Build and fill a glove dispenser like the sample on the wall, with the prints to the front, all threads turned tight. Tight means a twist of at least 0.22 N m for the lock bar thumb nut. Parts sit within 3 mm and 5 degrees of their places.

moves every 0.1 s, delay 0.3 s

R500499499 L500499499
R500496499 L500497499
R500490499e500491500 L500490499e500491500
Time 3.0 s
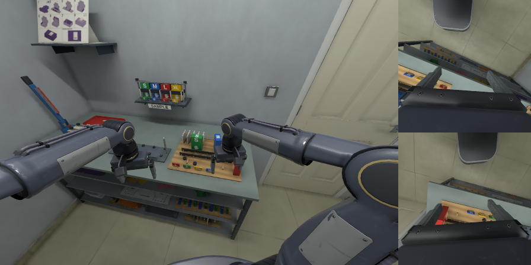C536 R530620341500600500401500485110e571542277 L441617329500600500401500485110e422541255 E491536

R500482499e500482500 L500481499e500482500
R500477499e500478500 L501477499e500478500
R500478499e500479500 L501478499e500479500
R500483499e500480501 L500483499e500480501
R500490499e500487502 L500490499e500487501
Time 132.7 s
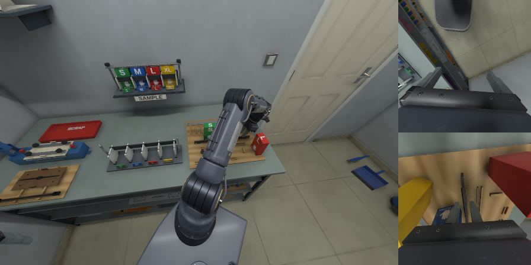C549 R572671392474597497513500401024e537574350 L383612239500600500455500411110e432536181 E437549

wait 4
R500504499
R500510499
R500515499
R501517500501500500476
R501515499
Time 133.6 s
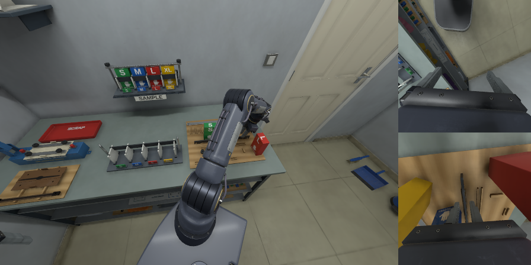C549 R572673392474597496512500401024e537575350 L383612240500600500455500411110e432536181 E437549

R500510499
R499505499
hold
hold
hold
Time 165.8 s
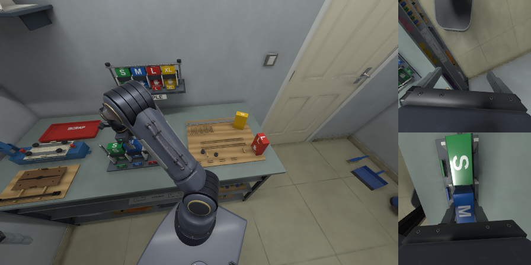C549 R409654358501600500487500599039e459551316 L384612240500600500455500411110e433536181 E437549

hold
R500499499
hold
hold
hold
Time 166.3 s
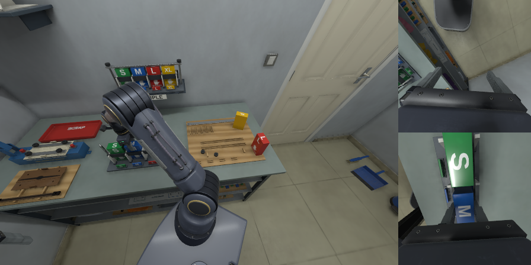C549 R409656358500600500487500599039e458552317 L384612240500600500455500411110e433536181 E437549

hold
R502499500
hold
hold
R501499500
hold
hold
R501499499500500500512
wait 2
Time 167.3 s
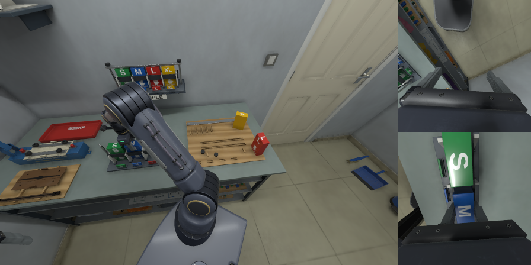C549 R409656358501600500487500599039e458552317 L384612240500600500455500411110e433536181 E437549

hold
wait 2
R501497500
R501491500
R502483500
R506476502500499500500
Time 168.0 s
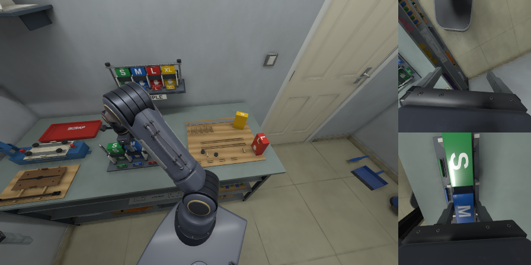C549 R409656358501600500487501599051e458552317 L384612240500600500455500411110e433536181 E437549

R514473506500497500511
R524475511500494500500
R533482516500491500500
R542491520500490500500
R547497521500489500500
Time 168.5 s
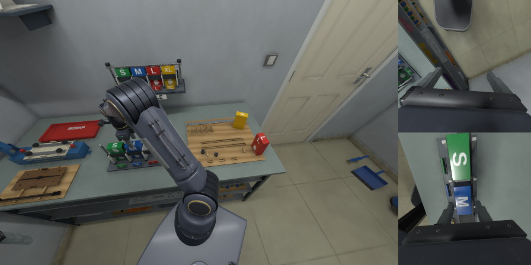C549 R413645360500600500483500599051e466547316 L384612240500600500455500411110e433536181 E437549

R549500520500488500500
R549500519500487500500
R551499519500487500500
R549499516500488500500
R552500516501488499500
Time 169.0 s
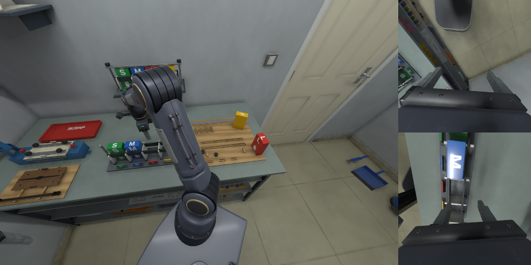C549 R436642371500600500463500593062e482542321 L384612240500600500455500411110e433536181 E437549

R551500514501487499500
R552499512500487500500
R551499511500487500500
R551500510500487500500
R553500508500487500500
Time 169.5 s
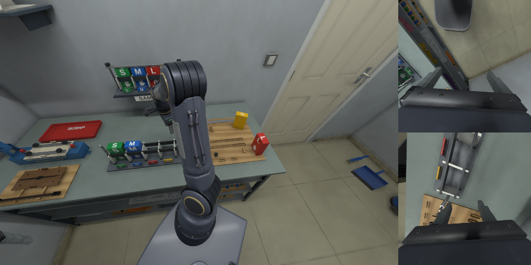C549 R464642380500600500442500581062e496540322 L384612240500600500455500411110e432536181 E437549

R554500506500487500500
R554499504500487499500
R552499503500487499500
R552500502500487500500
R553500500500487500500
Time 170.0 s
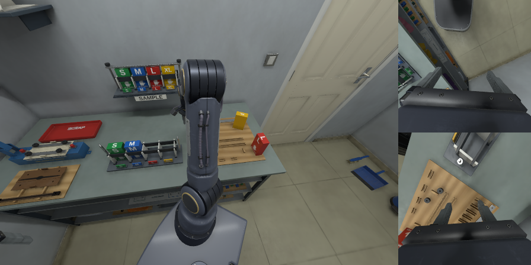C549 R493642385500600500424500565062e506539321 L383612240500600500455500411110e432536181 E437549

R554499498500487500500
R553499497500487500500
R553500495501487500500
R553500494501486499500
R554499492500486499500
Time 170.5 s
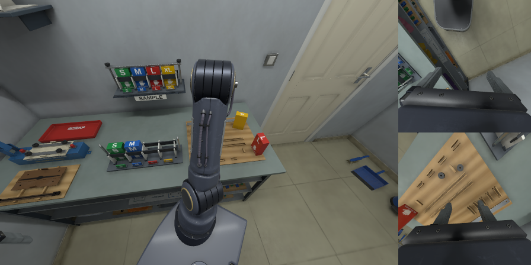C549 R521642385500600500410500544062e510540322 L383612240500600500455500411110e432536181 E437549

R552500491500487500500
R552500489500488500500
R552500488500487500500
R550499487500487500500
R550500485500488499500
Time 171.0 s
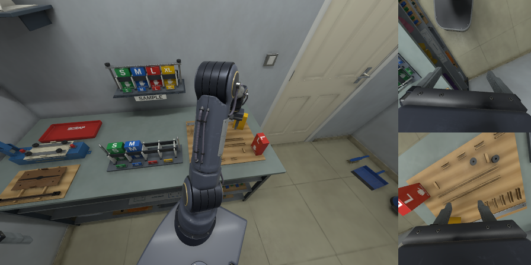C549 R551642382500600500402500521062e513543327 L383612240500600500455500411110e432536181 E437549

R550500484500488499500
R550500483500488500500
R545502484500489500500
R536504486500491500500
R525504490500493500500
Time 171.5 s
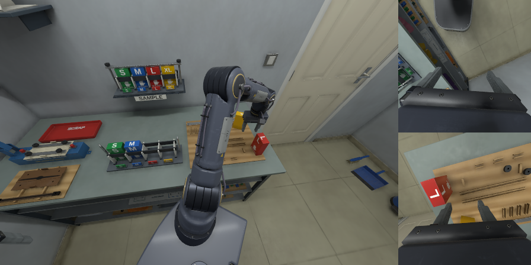C549 R578643374500600500400500498062e522550335 L383612240500600500455500411110e432536181 E437549

R514504493500496499500
R506503497
R502501498
hold
hold
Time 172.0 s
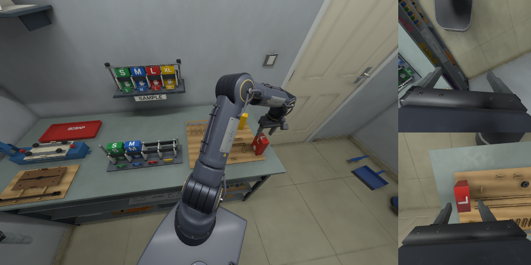C549 R593645369500600500401500485062e528555339 L383612240500600500455500411110e432536181 E437549

hold
hold
R499499498
hold
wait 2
R500503499
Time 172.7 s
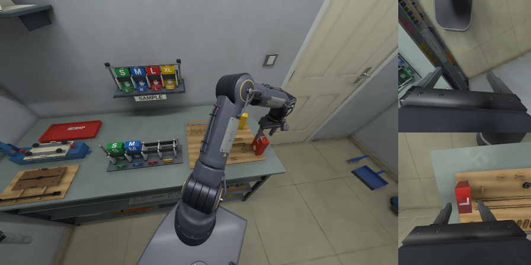C549 R593645369500600500401500485062e528555338 L383612240500600500455500411110e432536181 E437549

R500507499501499500500
R500514499
R500519499500499500497
R500520499500499501496
R501518499
R501513499500499500497
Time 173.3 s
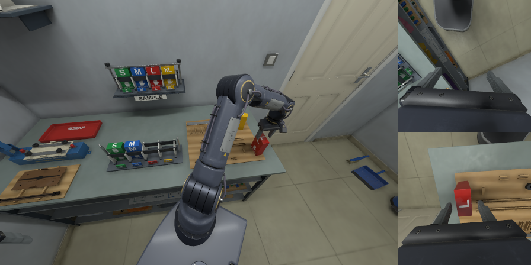C549 R593651369500600500401500484062e529557340 L383612240500600500455500411110e432536181 E437549

R500507499
R500502499500500500497
hold
R500499499501500500497
hold
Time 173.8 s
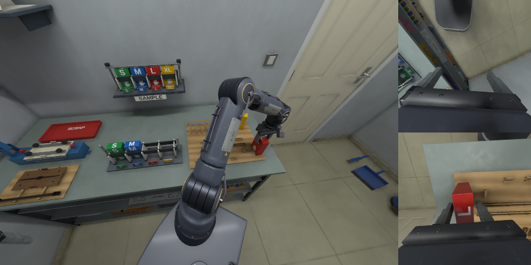C549 R593657369499600500402499483052e531560342 L383612240500600500455500411110e432536181 E437549

R500499499500500500497
hold
R500499499500500500497
hold
R500499499500500500497
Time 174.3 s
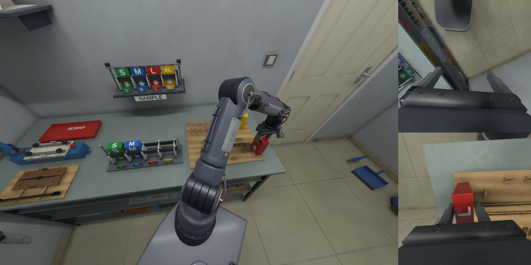C549 R593657369499600500402499483046e531560342 L383612240500600500455500411110e432536181 E437549

hold
R499499499500500500497
hold
hold
R499494499
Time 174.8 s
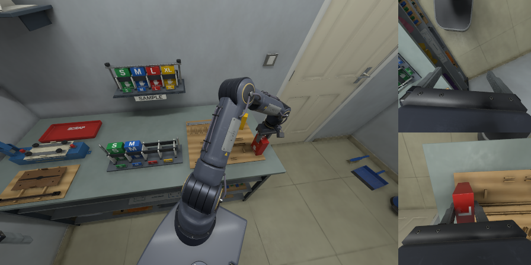C549 R593657369500600500402500483039e531560342 L383612240500600500455500411110e432536181 E437549

R497488500500499500500
R490482503500497500500
R480479506500495500500
R468479510500492500500
R459480513500489500500
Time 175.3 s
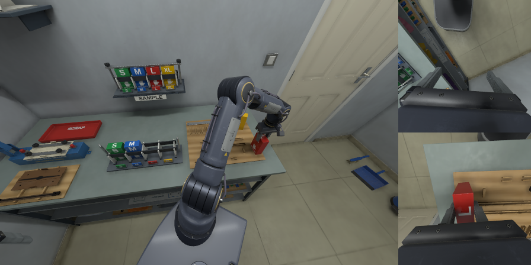C549 R591653370500600500402500481039e529557340 L383612240500600500455500411110e432536181 E437549

R454483514500488500500
R451484514500487500500
R451485512500487500500
R450485511500487500500
R450485510500487501500
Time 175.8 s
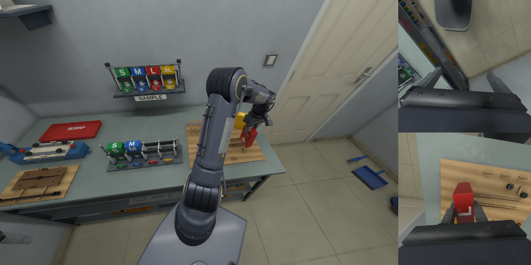C549 R569643377500600500408500461039e518546331 L383612240500600500455500411110e432536181 E437549

R450484509500486501500
R450484507500486500500
R449484505500486500500
R449484503500487501500
R449484502500487501500
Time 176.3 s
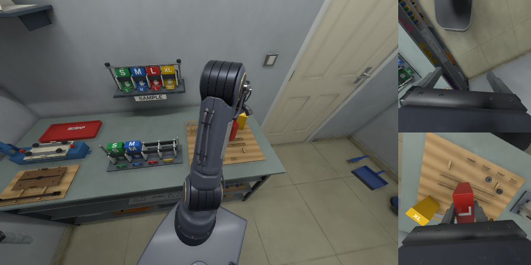C549 R541635383500600500421500439039e515539319 L383612240500600500455500411110e432536181 E437549

R449484500500486500500
R450484498500486500500
R450485496500486501500
R449484495500486501500
R450484494500487501500
